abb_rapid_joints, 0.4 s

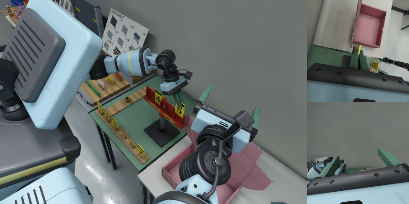R joints 23 118 12 121 55 -7 -104, 513 -304 610, 89 44 -7, 43 -89 -13, 110. L joints 102 6 -67 58 -90 79 -34, 606 -48 316, 6 -51 -86, -99 -12 0, 3. Torso joints 470. Base. Camera 157 -479 974, 40 56 -73, 82 -57 1
T_ROB_R: MoveAbsJ [22.9,118.5,11.8,121.4,54.8,-7.0,-104.1], vmax, fine, tool0;
T_ROB_R: g_MoveTo 110.0;
T_ROB_L: MoveAbsJ [101.6,6.3,-67.3,58.2,-90.3,79.4,-34.0], vmax, fine, tool0;
T_ROB_L: g_MoveTo 3.2;
Set_torso [470.5];
Set_base [0.0,0.0,0.0];

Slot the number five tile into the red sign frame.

T_ROB_L: MoveAbsJ [100.6,6.5,-67.6,58.4,-90.7,78.6,-34.3], vmax, fine, tool0;
T_ROB_L: g_MoveTo 0.1;
